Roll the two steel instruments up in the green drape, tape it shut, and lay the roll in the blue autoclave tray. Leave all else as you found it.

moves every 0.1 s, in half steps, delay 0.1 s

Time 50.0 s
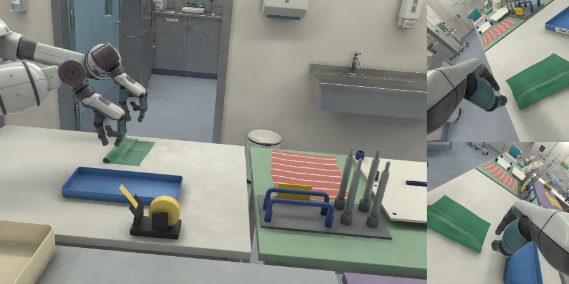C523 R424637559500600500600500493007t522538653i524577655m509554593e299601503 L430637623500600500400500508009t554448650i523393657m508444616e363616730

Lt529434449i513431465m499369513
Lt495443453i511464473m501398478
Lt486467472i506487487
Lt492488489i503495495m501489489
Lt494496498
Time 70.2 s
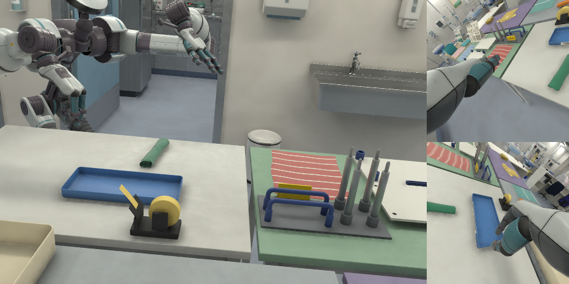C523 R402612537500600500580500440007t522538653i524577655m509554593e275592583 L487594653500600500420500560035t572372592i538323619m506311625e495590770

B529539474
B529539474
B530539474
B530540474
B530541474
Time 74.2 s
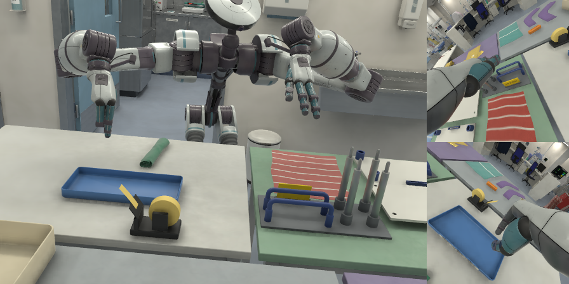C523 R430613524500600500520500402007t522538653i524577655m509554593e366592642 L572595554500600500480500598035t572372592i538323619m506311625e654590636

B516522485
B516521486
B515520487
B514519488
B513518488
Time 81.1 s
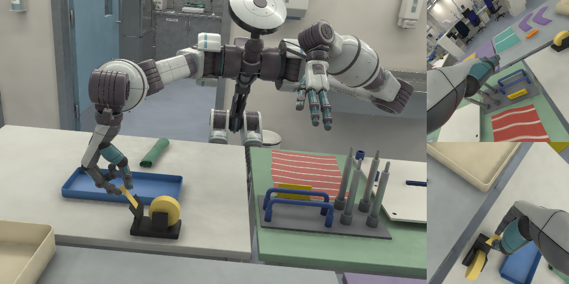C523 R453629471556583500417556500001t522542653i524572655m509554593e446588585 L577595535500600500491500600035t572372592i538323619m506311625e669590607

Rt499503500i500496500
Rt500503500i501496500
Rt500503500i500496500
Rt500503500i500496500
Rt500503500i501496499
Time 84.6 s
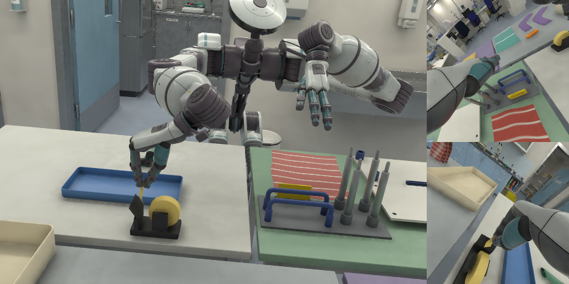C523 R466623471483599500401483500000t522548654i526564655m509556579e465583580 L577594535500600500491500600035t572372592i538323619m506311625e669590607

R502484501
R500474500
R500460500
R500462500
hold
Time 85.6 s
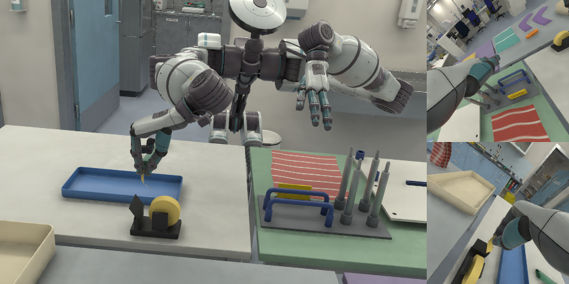C523 R467614471483598500402483500000t522548654i526564655m509556579e466579580 L577595535500600500491500600035t572372592i538323619m506311625e669590607

hold
hold
hold
hold
hold
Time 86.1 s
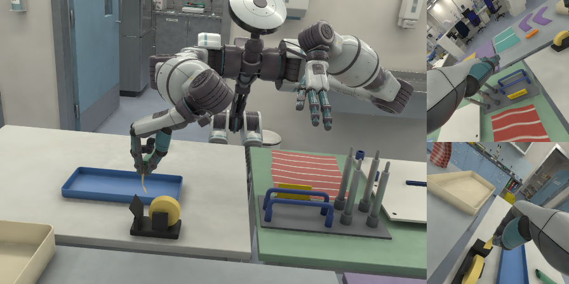C523 R467614471483598500402483500000t522548654i526564655m509556579e466579580 L577595535500600500491500600035t572372592i538323619m506311625e669590607

hold
hold
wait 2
R496502518500488500500t501515495i502485494
R491506538499474502500t500514496i501486495e389506530
R483508552497468501500t501513496i501487495
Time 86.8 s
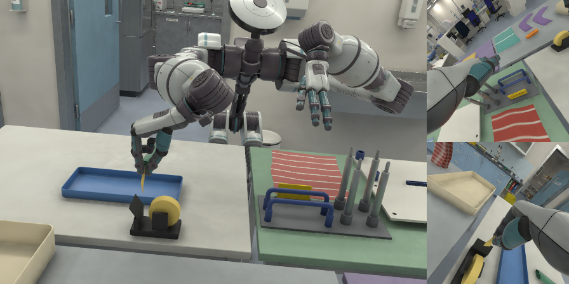C523 R467615474482598499402482494000t522548654i526564655m509556579e455580583 L578595534500600500491500600035t572372592i538323619m506311625e669591607

R483508556497466501500t501513496
R486508555499464502500t501513496i502488496
R489510557499462502500t501512496
R489510557500462500500
R487510558500464500500i502489496e412504558
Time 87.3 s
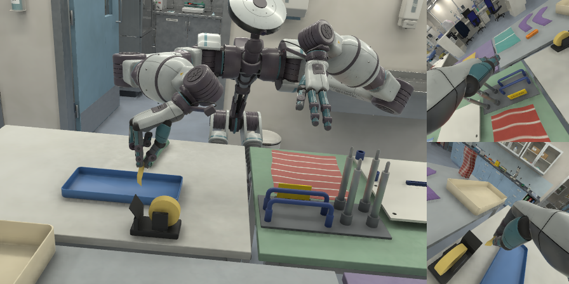C523 R463617488481598489410478463000t520547654i525563655m509556579e426583596 L578595535500600500491500600035t572372592i538323619m506311625e669591607

R485508557499464502500e413504564
R485508557499462502500e416508567
R485510557500462500500e423508568
R486508555498464499500e425504573
R487510558496462498500
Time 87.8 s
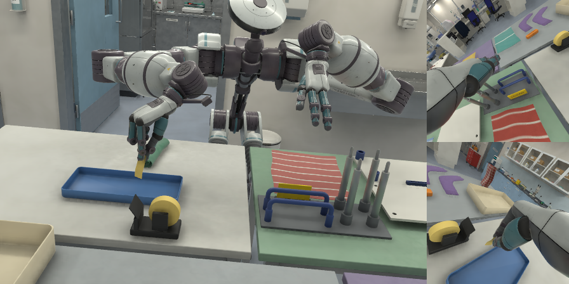C523 R460619502483597482428475435000t520546654i526561654m509556579e404585614 L577594535500600500491500600035t572372592i538323619m506311625e669590607

R487510558496462498500
R485510557498462499500
R483508556498462499500
R485510557496462498500
R486510555497462497500
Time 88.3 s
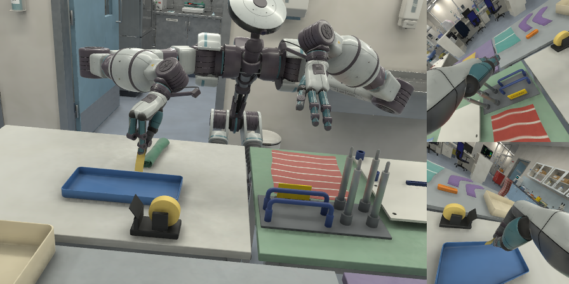C523 R456622518491596473458472414000t519546654i526561654m509556579e387588636 L577595535500600500491500600035t572372592i538323619m506311625e669590607

R486508555499462497500i501492497
R484508554496462498500
R484510554496462498500
R483510556497462497500
R483508556497462497500
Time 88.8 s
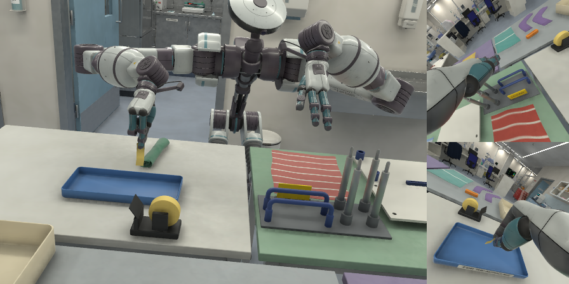C523 R453624531500595470487470406000t518546654i526560654m509556579e377590661 L577595535500600500491500600035t572372592i538323619m506311625e669590607

R484508554497462497500
R484508554498462495500
R486510555498462495500
R484510554497462497500
R485508552497460497500
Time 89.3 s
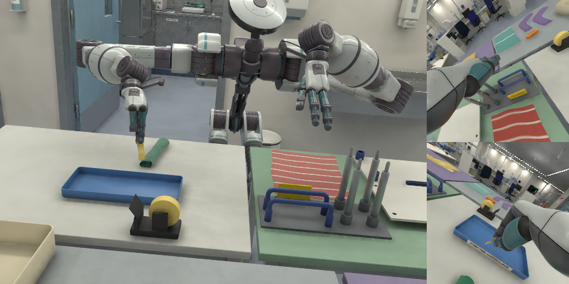C523 R450627548513594470522467408000t517546654i526560654m509556579e372589684 L577595535500600500491500600035t572372592i538323619m506311625e669590607

R485508552498460495500e494502566
R483508552498462495500e496504557
R483508552498462495500e499506550
R483506552498462495500
R485510552500462496500
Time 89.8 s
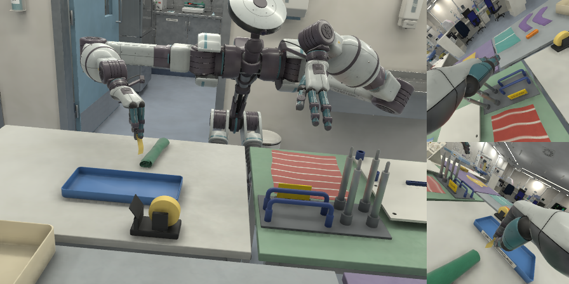C523 R446628561525593473549464420000t517546654i526559653m509556579e371590699 L577594535500600500491500600035t572372592i538323619m506311625e669591607

R486508551500462496500
R486508551501462494500
R486508551501460494500
R484510554500460496500
R483512561500462496500
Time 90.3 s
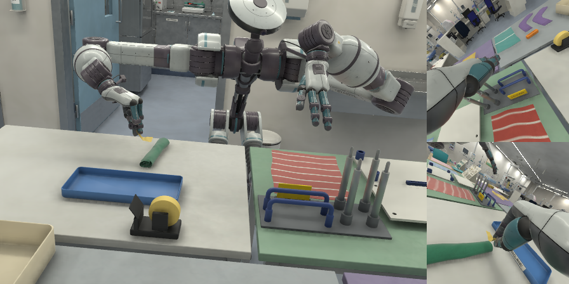C523 R443631577536592484574461445000t516546654i526559653m509556579e372591705 L577595535500600500491500600035t572372592i538323619m506311625e669591607

R484514559500464496500
R486516551500466496500
R487520542502474496500e499510506
R489526539
R493524530
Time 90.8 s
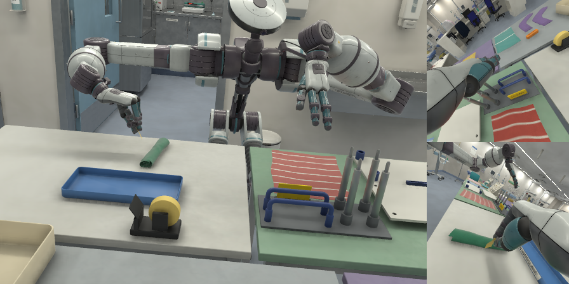C523 R440635589542591492583458464000t516546654i526558653m509556579e372593710 L577595535500600500491500600035t572372592i538323619m506311625e669591607

hold
hold
hold
hold
R503510497512522499500
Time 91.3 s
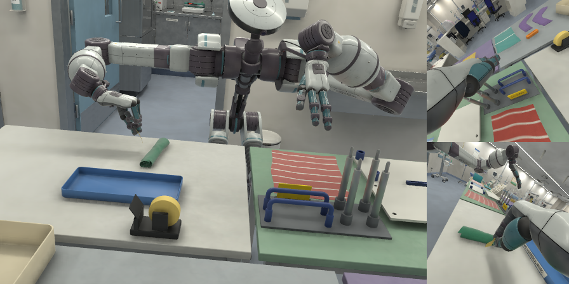C523 R439638592542591493583459464000t516546654i526558653m509556579e372593711 L577595535500600500491500600035t572372592i538323619m506311625e669591607

R508518493521544498500
R510518492521550497500
R513514491518544495500
R517510492511528496500e503496512
R519504493
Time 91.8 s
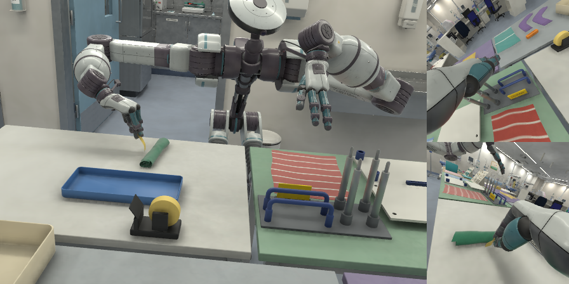C523 R442642590542591494564465432000t516545654i526558653m509556579e373590718 L577594535500600500491500600035t572372592i538323619m506311625e669591607

R520502496500502500500
R521502498
R523498497
R526498496
R524500496499500502500
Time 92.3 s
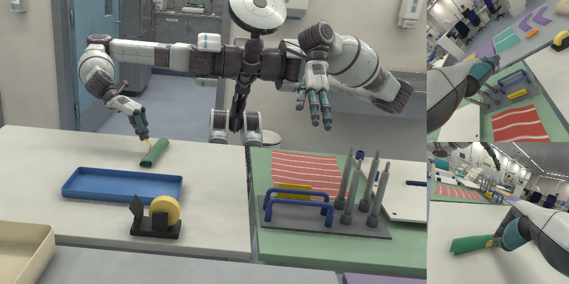C523 R448642589542591494563466430000t517545654i526559653m509556579e373590715 L577595535500600500491500600035t572372592i538323619m506311625e669590607

R524500496500500504500
R528500495501500507500
R528502495501500512500
R527506495502500514500
R527510495502500514500
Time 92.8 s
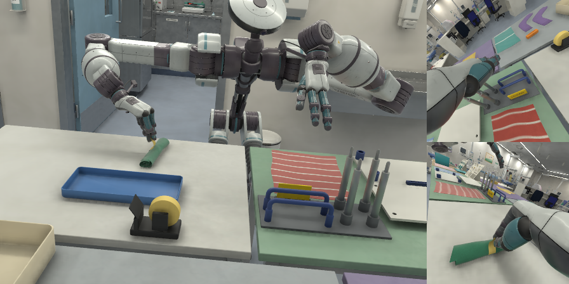C523 R454642588536593494565471430000t517545654i526559653m509556578e372588710 L577595535500600500491500600035t572372592i538323619m506311625e669590607

R526514496502500514500
R523516497501502516500
R521518497502502519500
R519518498502500519500
R510518498501500512500
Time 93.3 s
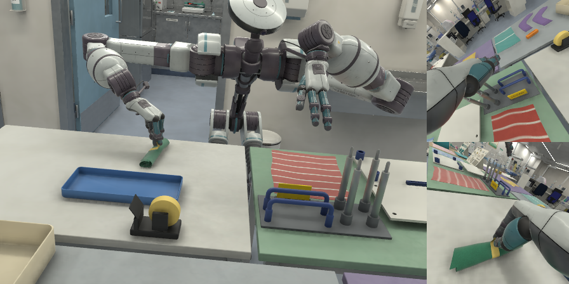C523 R461647587520598497569484429000t517546654i526559653m509556579e371587702 L577594535500600500491500600035t572372592i538323619m506311625e669590607

R503518499501500507500
hold
hold
R500504500
hold
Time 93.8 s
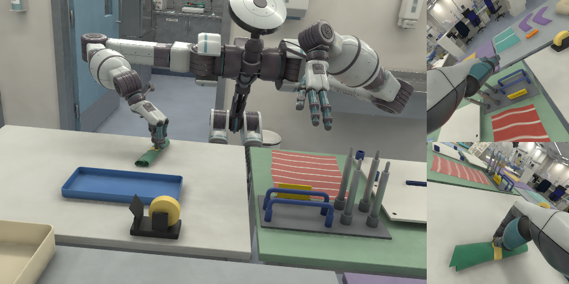C523 R461649587517599497569486429000t517546654i526560654m509556578e371587700 L577594535500600500491500600035t572372592i538323619m506311625e669590607

hold
hold
hold
R499502497t505512497i501494498
R499500493t505505498i500502500m500499504
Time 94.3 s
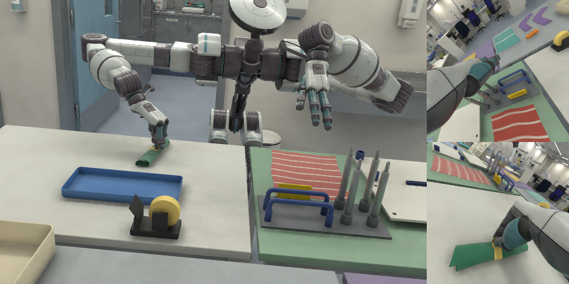C523 R461649587517599497569486429000t517546654i526560654m509556578e371587700 L577594535500600500491500600035t572372592i538323619m506311625e669590607

R498500490t505493500i498518503m500500507
R500500491t505486499i497523501m500499512
R501500494t504486500i496525501m500499510
R503500495t502487500
R504500495t501490500i500505499
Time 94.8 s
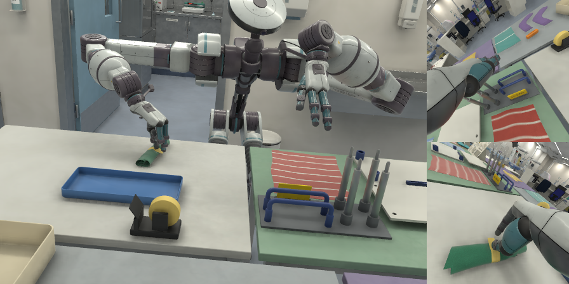C523 R461649585517599498569486429013t522535653i523583655m509554591e371588698 L577595535500600500491500600035t572372592i538323619m506311625e669590607

Ri500500499m499500501
R503502497t500495500
R503500497
R504500495t499498500
R504500495t499500501
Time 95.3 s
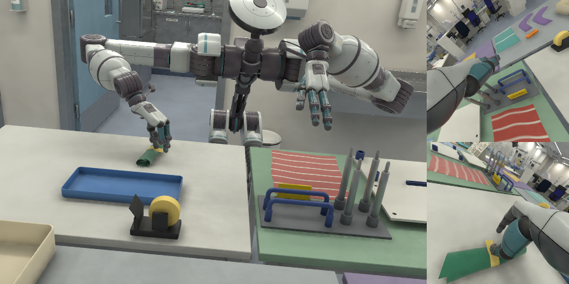C523 R462649584517599498569487429021t522528653i523585654m508554593e371588696 L577594535500600500491500600035t572372592i538323619m506311625e669590607

R509504495t499501501
R512508497t499502501
R514512498t499503500
R514512498t500503500
R512510497
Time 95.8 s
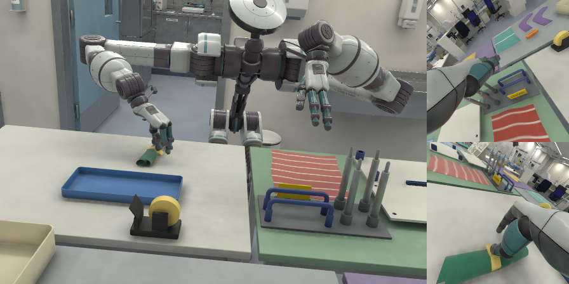C523 R465651583517599497569486429019t521529653i523585654m508554593e371588693 L577594535500600500491500600035t572372592i538323619m506311625e669590607

R510502498t500502500
R507482499
R504460500
R499446502
R495442502
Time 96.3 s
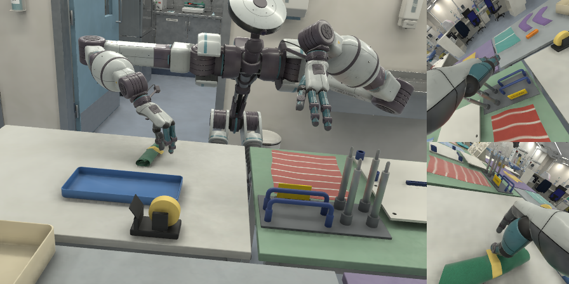C523 R467646582517599497569486429017t521532653i523585654m508554593e371588693 L577595535500600500491500600035t572372592i538323619m506311625e669590607

R495462502
hold
hold
hold
hold
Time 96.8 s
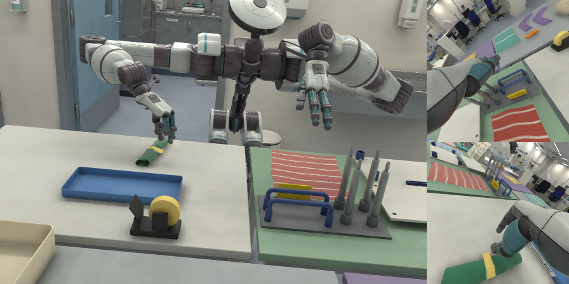C523 R466640583517599497569486429017t521532653i523585654m508554593e371588693 L577595535500600500491500600035t572372592i538323619m506311625e669590607

hold
hold
hold
hold
hold
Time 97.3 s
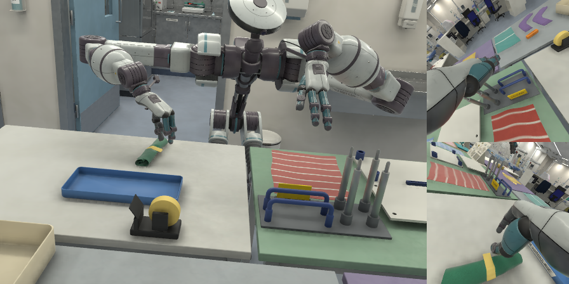C523 R466640583517599497569486429017t521532653i523585654m508554593e371588693 L577595535500600500491500600035t572372592i538323619m506311625e669590607

hold
hold
hold
hold
hold
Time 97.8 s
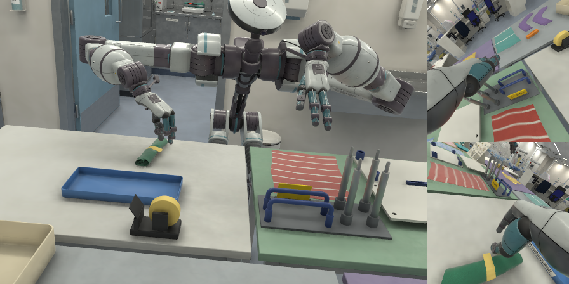C523 R466640583517599497569486429017t521532653i523585654m508554593e371588693 L577594535500600500491500600035t572372592i538323619m506311625e669590607

hold
Rt500499500i500501501
Rt500492501i500510502m500502506
Rt500477502i501522502m499512535
Rt501468501i504535500m498544557
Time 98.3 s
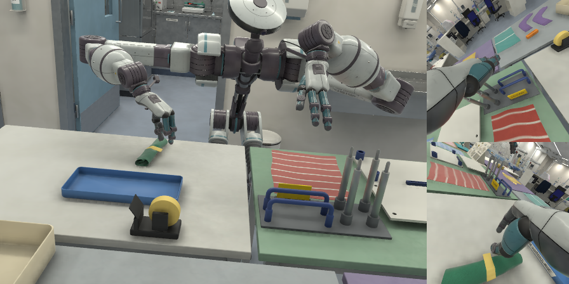C523 R466640583517599497569486429025t521527654i523591656m508555597e371588693 L577594535500600500491500600035t572372592i538323619m506311625e669590607

Rt501467498i506532497m498571549
Rt500475496i506521496m499563524
Rt500486497m500530503
Rm500511499
Rm500504500
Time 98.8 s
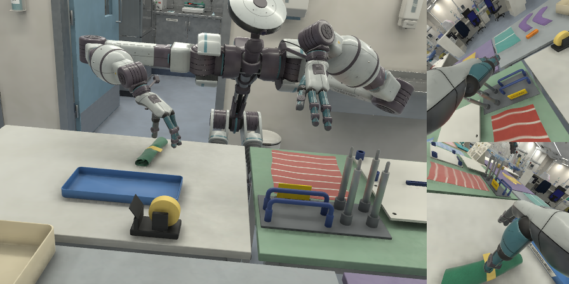C523 R466640583517599497569486429119t522486652i530624655m506627654e371588693 L577595535500600500491500600035t572372592i538323619m506311625e669590607

hold
R495500502500494500500t500503501i500501499m500494500
R487502505500484504500t500506501i500498499m500489500
R477504507499476506500t500509501i500495499m500488500
R473504510501472507500t500510501i500494499m500489501
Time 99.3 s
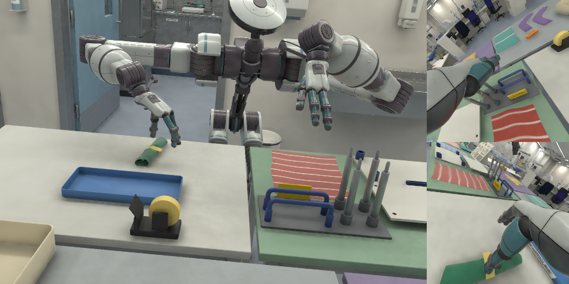C523 R463640584515599498576488437107t522492653i530620655m506620654e371588693 L577594535500600500491500600035t572372592i538323619m506311625e669590607

R473506512501472507500t499510500i500493499m500490500
R475506511500472509500t499511500i500491500m500489500
R475506511500472509500t500511500i500490500m500489500
R475504511500472509500t500511500i500490500m500489500
R473504510500472509500t500511500i500490500m500495500
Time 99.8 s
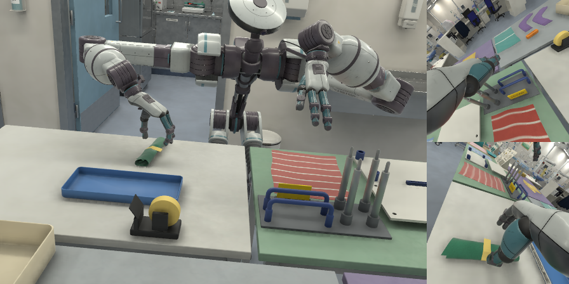C523 R457642587508600501590493457078t521507653i529607655m506605655e371588692 L577595535500600500491500600035t572372592i538323619m506311625e669590607

R475504511498474508500t500509500i500496500m500495500
R475506511499474506500t500503500i500496500
R474506512498472508500t500502500m500498500
R480504511499478506500i500497500m500499500
R489502504500488504500t500499500i500499500
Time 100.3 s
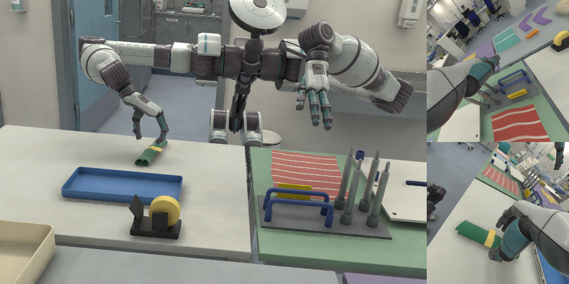C523 R449643590501600500598499482061t521517653i529599655m506598655e371588690 L577595535500600500491500600035t572372592i538323619m506311625e669590607

Rt500501500
hold
hold
R503518503500504500500e497506505
R508534506e497506507
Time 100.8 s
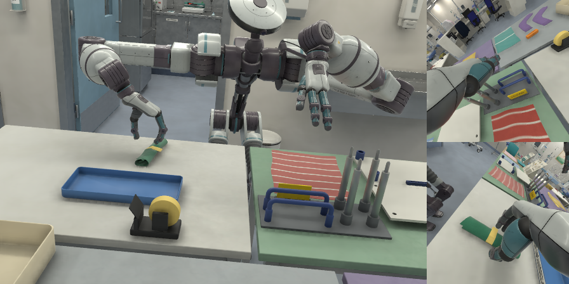C523 R449643590500600500599500484060t521518653i529598655m506598655e371589690 L577594535500600500491500600035t572372592i538323619m506311625e669591607

R514534504500504500500e497504501
R518526499m500501500e501502494
R519526498
R516524499
R509524500
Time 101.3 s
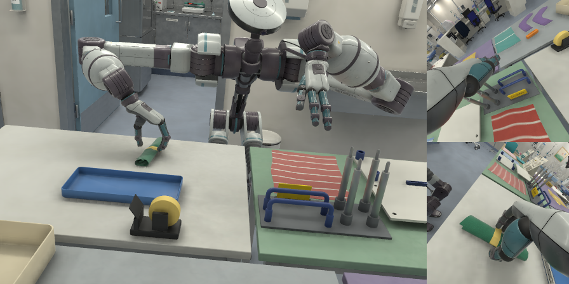C523 R453652590499600500598501481060t521518653i529598655m506599655e371589688 L577595535500600500491500600035t572372592i538323619m506311625e669591607

R504522500
R500514500
R500506500
hold
Ri501500500
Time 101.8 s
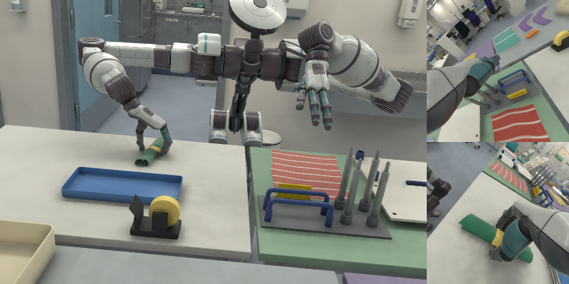C523 R454655590500600500598500481060t521518653i529598655m506598654e371590688 L577594535500600500491500600035t572372592i538323619m506311625e669591607

Rt500502500i501498500m500498500
Rt500505500i500495500m500495500
hold
Rt500505500i500495500m500495500
Rt500505500i500495500m500495500
Ri500495500m500495500
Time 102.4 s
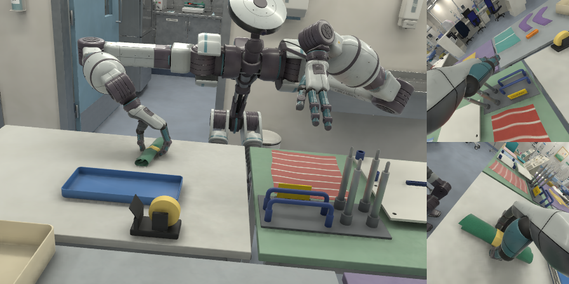C523 R454655590500600500598500481051t521521654i530593655m506591654e371590688 L577594535500600500491500600035t572372592i538323619m506311625e669591607

Rt500505500i500495500m500495500
Rt500505500i500495500m500495500
Rt500506500i500494500m500495500
Ri500494500m500495500
Rt500507500i500494500m500495500
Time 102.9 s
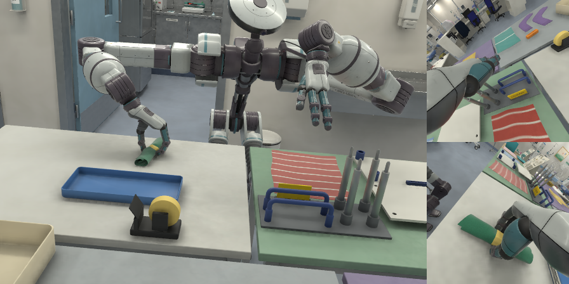C523 R454655590499600500598501481040t521525654i530587655m506583654e371590688 L577594535500600500491500600035t572372592i538323619m506311625e669591607

Rt500507500i500494500m500495500
Rt500507499i500493499m500495500
Rt500508499i500493500m500495500
Rt500509499i500494499m500494499
Rt500503499i500494499m500498499
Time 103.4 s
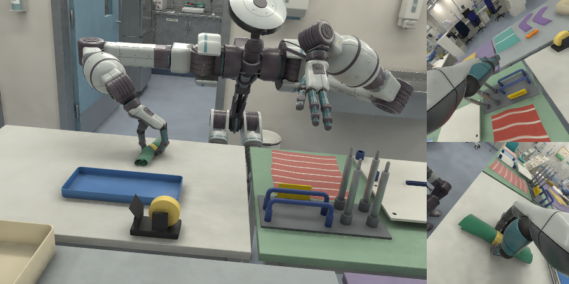C523 R454655590499600500598501481033t521527654i530581655m506580655e371590688 L577594535500600500491500600035t572372592i538323619m506311625e669591607

Rt501508499i500496499m500497499
Rt501511498i500495499m500497499
Rt501514497i500494498m500495498
Rt501513497i500494498
Ri500496499m500497499
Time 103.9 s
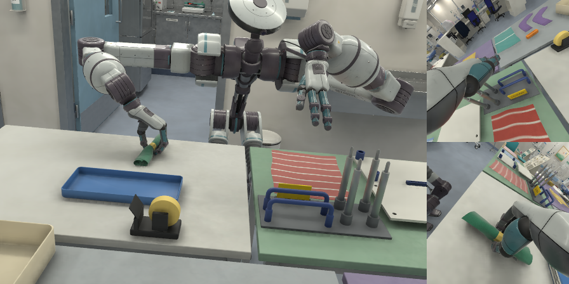C523 R454655590499600500598501481016t522537652i530574653m506574653e371590688 L577594535500600500491500600035t572372592i538323619m506311625e669591607

Rt501508499
hold
Ri500496499m500497499
Rt500509498i500495499
Rm500496500
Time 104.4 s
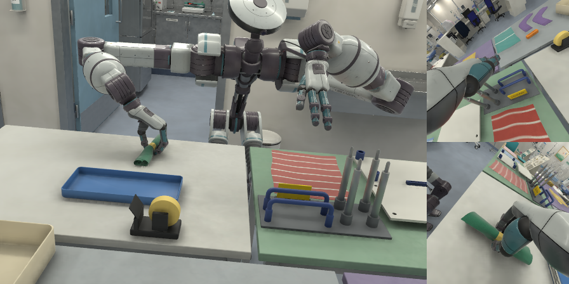C523 R454655590499600500598501481015t522538652i530574653m506574653e371590688 L577594535500600500491500600035t572372592i538323619m506311625e669591607

Ri500495499
Ri500495499m500496499
Rt501510498i500494499
Rm500496499
hold
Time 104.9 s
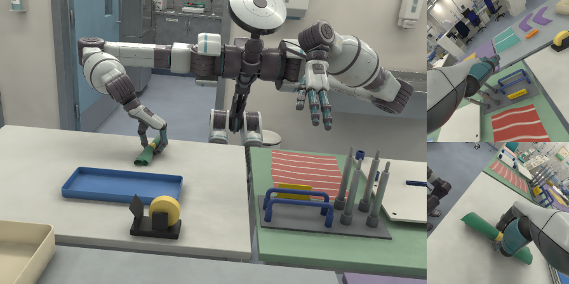C523 R454655590499600500598501481015t522537653i530573654m506573654e372590688 L577594535500600500491500600035t572372592i538323619m506311625e669591607

Rt500511498i500494498m500495499
hold
Rt500512497i499493498
Rm500495498
R500502500
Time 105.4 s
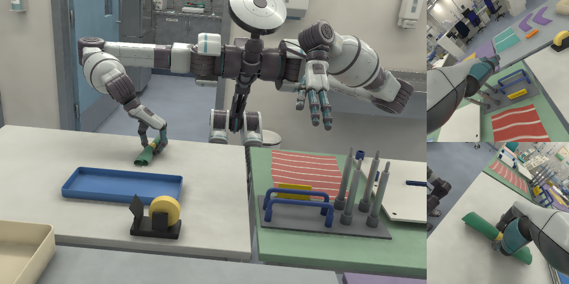C523 R454655590499600500598501481013t522538653i529572654m506572655e371590688 L577594535500600500491500600035t572372592i538323619m506311625e669591607

R500494500i500493498
R500478500
R500460500
R497446488
R495440467
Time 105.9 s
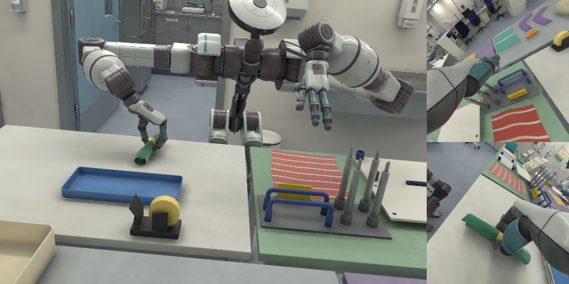C523 R453647589500600500598500481011t522539653i530571654m506571655e372589688 L577594535500600500491500600035t572372592i538323619m506311625e669591607

R493448444500512500500
R490466425500530500500
R490482416500544500500
R487496413500552500500
R488502411500556500500
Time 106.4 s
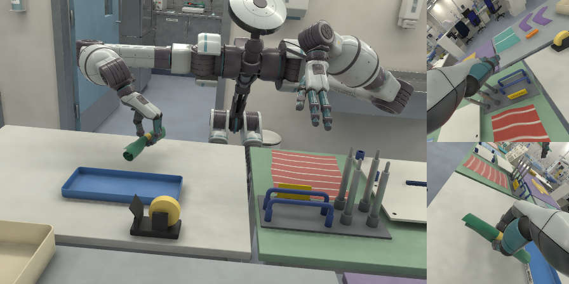C523 R451639570500600501589500454011t521540652i530571654m506571655e373590677 L577594535500600500491500600035t572372592i538323619m506311625e669591607

R488502411497556501500
R488502411497556501500e507498461
R486502410497556501500e508498458
R486502410497556501500e512498450
R489504409497556503500
